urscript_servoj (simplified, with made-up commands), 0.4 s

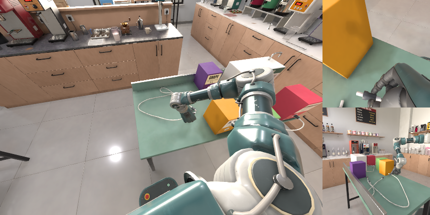R joints 83 57 -122 101 -111 87 63, 413 -391 62, 37 -53 -76, -92 -11 -38, 2, tips 15 34 124, 17 58 126, 7 45 62, -10 43 56, -22 42 51. Torso joints 831. Base. Camera 122 -35 685, 56 -24 -80, -40 -92 0
servoj([1.4403, 1.0030, -2.1216, 1.7687, -1.9337, 1.5153, 1.0976])
rq_move(248)
set_thumb([0.015, 0.034, 0.124])
set_index([0.017, 0.058, 0.126])
set_middle([0.007, 0.045, 0.062])
set_ring([-0.010, 0.043, 0.056])
set_little([-0.022, 0.042, 0.051])
set_torso([0.831])
set_base([0.000, 0.000, 0.0000])

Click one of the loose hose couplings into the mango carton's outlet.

servoj([1.4434, 1.0043, -2.1218, 1.7853, -1.9361, 1.5239, 1.1135])
rq_move(255)
set_thumb([0.017, 0.050, 0.119])
set_index([0.019, 0.043, 0.120])
set_ring([-0.011, 0.043, 0.055])
set_little([-0.021, 0.041, 0.051])
set_base([-0.014, 0.027, -0.0589])
